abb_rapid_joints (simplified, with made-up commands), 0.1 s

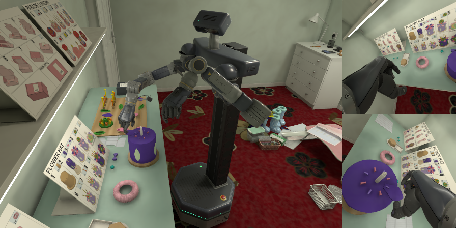R joints 11 71 -70 74 59 -66 6, 563 64 994, 3 -4 -100, 63 78 -1, 32, tips 15 15 109, 16 79 109, 6 44 69, -10 42 60, -21 40 54. L joints 78 97 -50 105 82 -99 40, 433 361 1220, 0 0 -100, -96 -26 0, 26, tips 15 -18 125, 15 -75 126, 6 -44 74, -10 -40 66, -22 -39 60. Torso joints 617. Base. Camera 736 1095 1730, -32 -79 -53, -93 38 0
T_ROB_R: MoveAbsJ [11.1,70.5,-70.1,74.3,59.3,-66.5,5.5], v10, fine, tool0;
T_ROB_R: g_MoveTo 32.2;
T_ROB_R: Set_thumb [14.9,14.6,108.5];
T_ROB_R: Set_index [15.6,79.5,109.0];
T_ROB_R: Set_middle [6.2,44.2,69.0];
T_ROB_R: Set_ring [-10.1,42.2,60.1];
T_ROB_R: Set_little [-21.4,39.6,54.5];
T_ROB_L: MoveAbsJ [77.9,96.5,-50.0,105.5,81.5,-99.3,40.3], v10, fine, tool0;
T_ROB_L: g_MoveTo 26.1;
T_ROB_L: Set_thumb [14.7,-18.4,124.6];
T_ROB_L: Set_index [14.8,-75.2,125.5];
T_ROB_L: Set_middle [6.4,-43.8,74.4];
T_ROB_L: Set_ring [-9.6,-39.9,65.9];
T_ROB_L: Set_little [-21.7,-39.0,59.6];
Set_torso [616.6];
Set_base [0.0,0.0,0.0];

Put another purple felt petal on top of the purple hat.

T_ROB_R: MoveAbsJ [16.4,72.1,-70.3,77.8,62.1,-68.2,3.4], v300, fine, tool0;
T_ROB_R: g_MoveTo 34.8;
T_ROB_R: Set_thumb [14.7,12.8,111.1];
T_ROB_R: Set_index [15.2,81.0,111.7];
T_ROB_R: Set_middle [6.2,43.7,73.4];
T_ROB_R: Set_ring [-10.1,41.1,63.0];
T_ROB_R: Set_little [-21.6,39.9,56.1];
T_ROB_L: MoveAbsJ [77.8,96.7,-50.0,105.5,81.6,-99.4,40.4], v10, fine, tool0;
T_ROB_L: g_MoveTo 26.5;
T_ROB_L: Set_thumb [14.8,-18.0,124.5];
T_ROB_L: Set_index [14.7,-75.1,125.5];
T_ROB_L: Set_middle [6.4,-43.8,73.8];
T_ROB_L: Set_ring [-9.6,-39.9,65.6];
T_ROB_L: Set_little [-21.5,-39.0,59.7];
